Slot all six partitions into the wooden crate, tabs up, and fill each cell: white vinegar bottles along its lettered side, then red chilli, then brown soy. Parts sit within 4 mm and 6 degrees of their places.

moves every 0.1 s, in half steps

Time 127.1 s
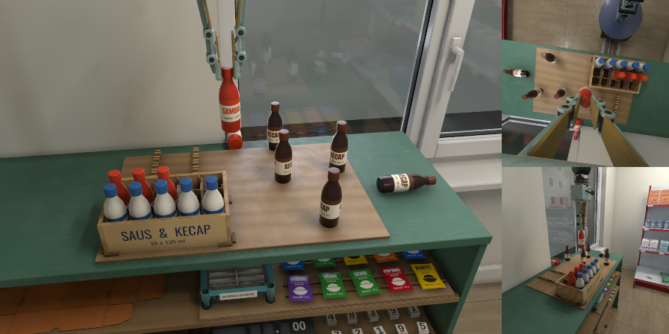C533 R479577456502600503401502489024e457418368

R405518401
R410534407
R425556421
R442572442
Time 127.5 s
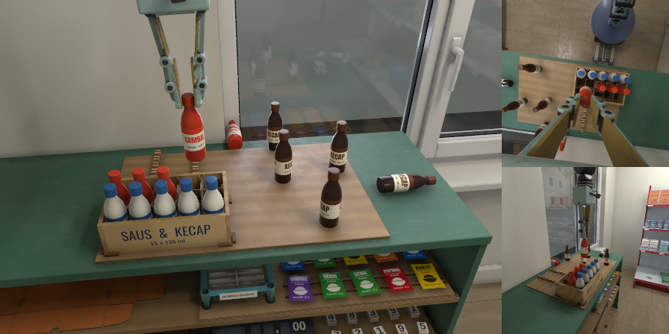C533 R462585439502600502401502489024e447411361

R468572467
R487556487
R498530496
R502512500
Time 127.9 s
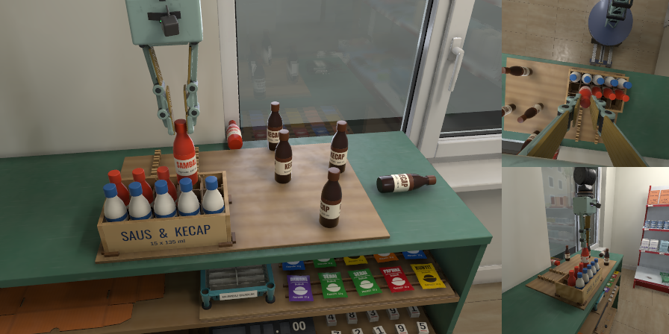C533 R459595436500600500401500489024e447415367

hold
R500500500
hold
hold
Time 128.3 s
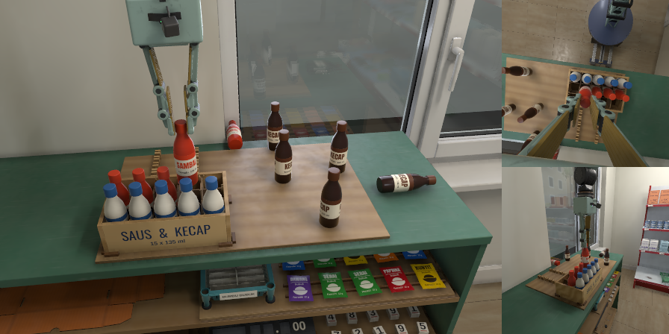C533 R459596436500600500401500489024e447416367

R500516500
R502532500
R502544502
R500546500
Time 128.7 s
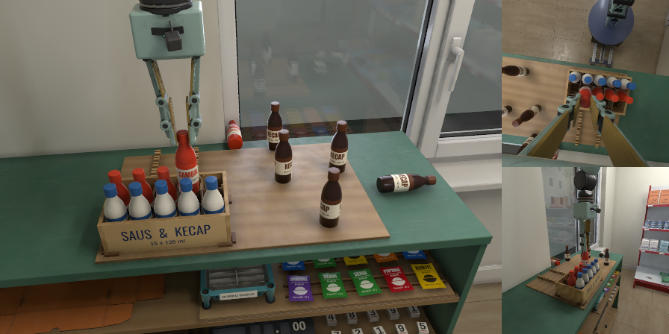C533 R459603436500600500401500489024e448419371

R500550500
R500554500
R500560498
R500566498
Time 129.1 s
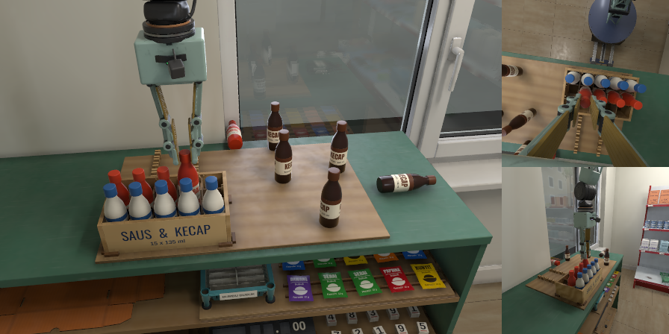C533 R459615436500600500401500489024e449426379

R500560500
R500544500
R500522500
hold
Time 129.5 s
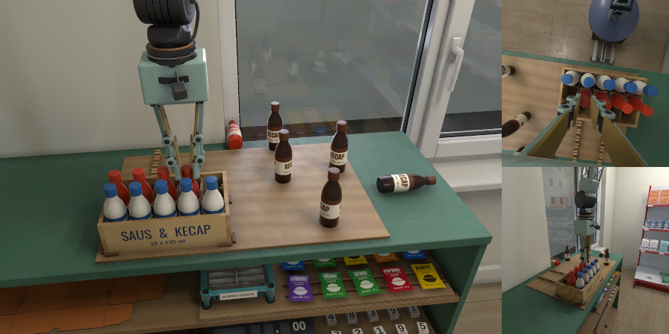C533 R459623436500600500401500489024e450432385

R500504500
hold
R500500500
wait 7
R500500500500500500510
R500500500500500500508
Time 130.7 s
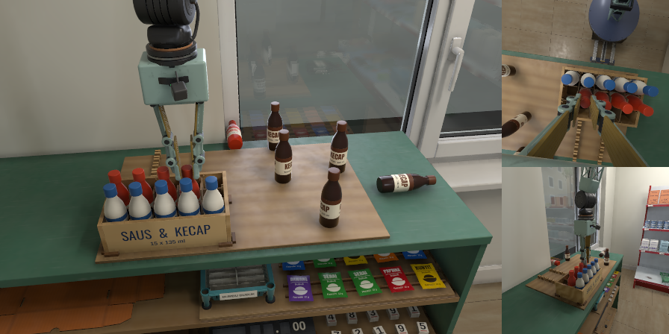C533 R459623436500600500401500489024e450432385

hold
hold
hold
R500488500
R500468500
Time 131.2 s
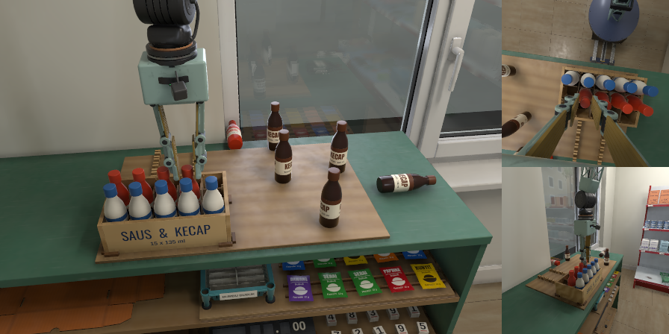C533 R459622436500600500401500489032e450431385

R501442506
R503424514502500500528
R508434541502500500500
R516464573504500500500
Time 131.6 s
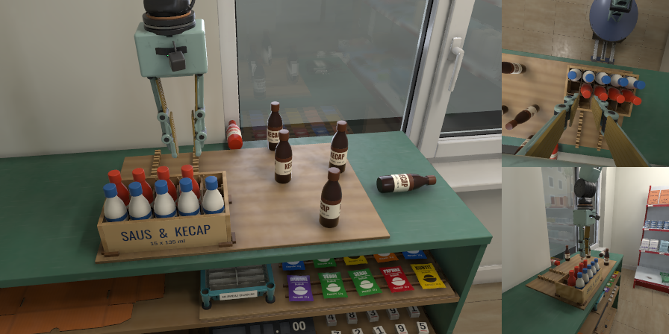C533 R460608440500600502401501489040e449424377

R523502606506500501500
R529526622508500501500
R531536627510500501500
R530542630514500501500
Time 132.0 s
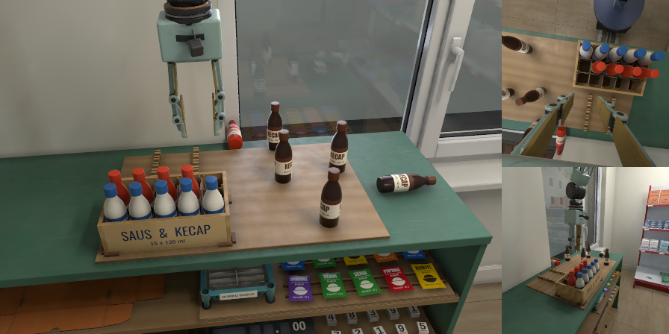C533 R466611463499600505401500489060e452434387

R530542630516500500500
R530542630516500500500
R530544630516500500500
R531546627516500500500
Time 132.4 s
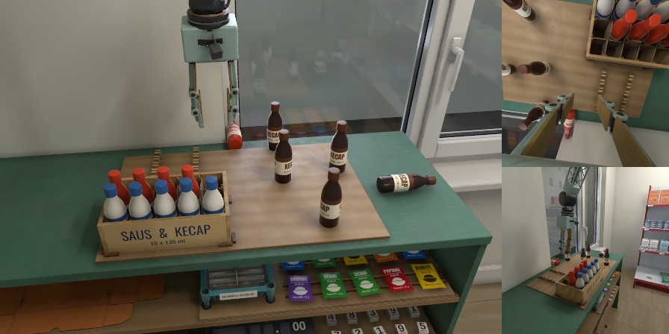C533 R472619490498599512401500489060e457450400

R529552626518500500500
R529558626518500500500
R526566614516500500500
R522574598516500500500
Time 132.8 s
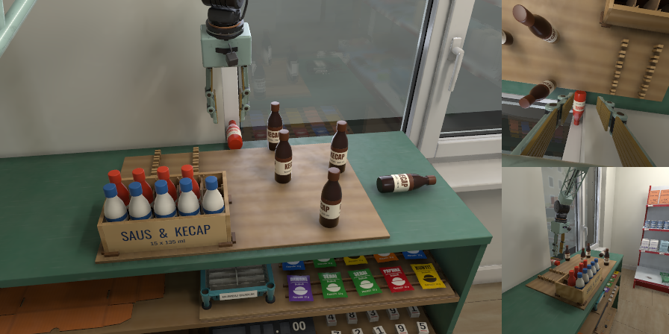C533 R478630516497598518401499489060e461471412

R515572569
R508562535512500499500
R501540512
R500522504
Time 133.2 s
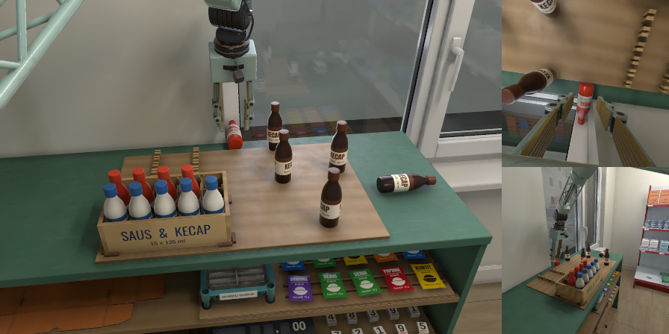C533 R480643525497598522401500489060e463484418

hold
hold
hold
R500516498
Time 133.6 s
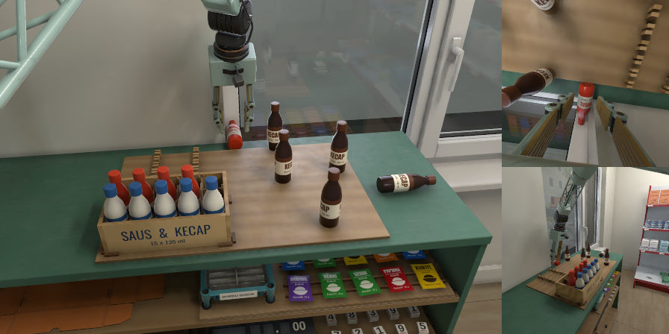C533 R480644525498597524401500489060e463484418

R500532500500502500500
R500544500
R500544500
R500538500
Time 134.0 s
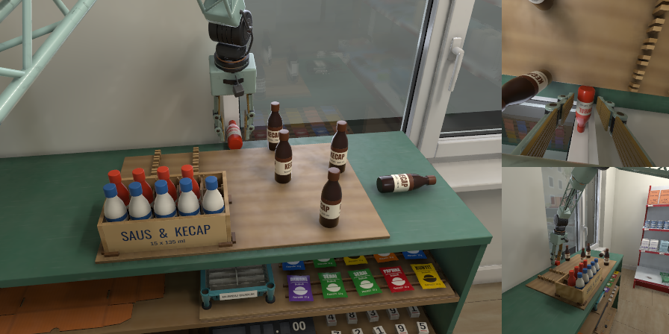C533 R480651525498597524401500490060e463490420

R500532500
R500516500
hold
hold
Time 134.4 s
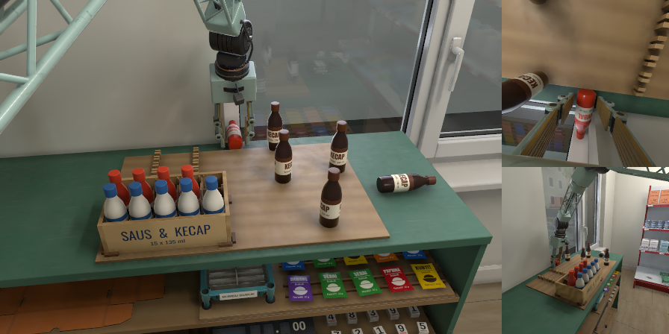C533 R481656525498597524401500490060e464492421

R498500500500500500460
R498500500500500500460
R500500500500500500460
R502500500500500500460
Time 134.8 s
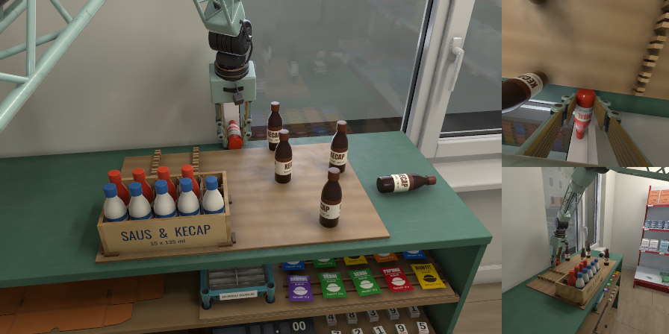C533 R480656525498597524401500490043e464492421

R500500500500500500490
R500500500500500500490
R500500500500500500490
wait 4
R500478500
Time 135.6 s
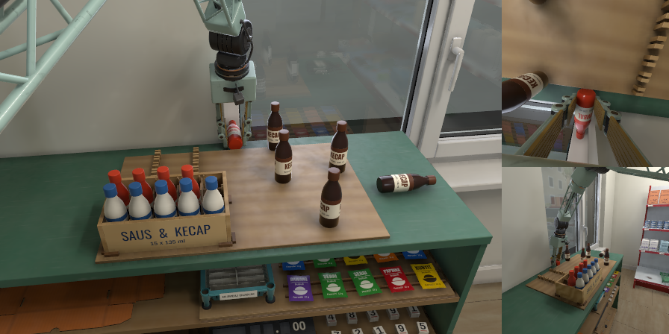C533 R480655525498597524401500490043e464492421

R500458496
R502444480
R504452459500500500500
R509470429
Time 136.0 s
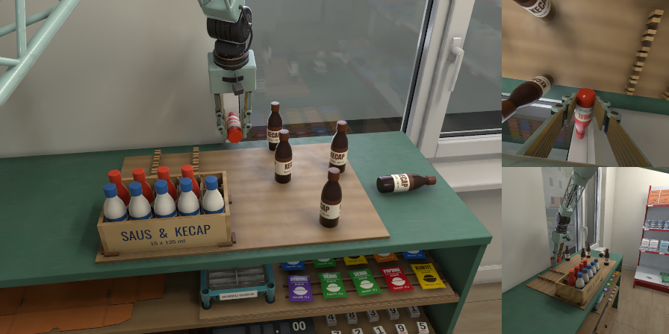C533 R481646519498597525401501490043e463482417

R511486398500500502500
R514500382500500502500
R514502380
R512504388496500502500
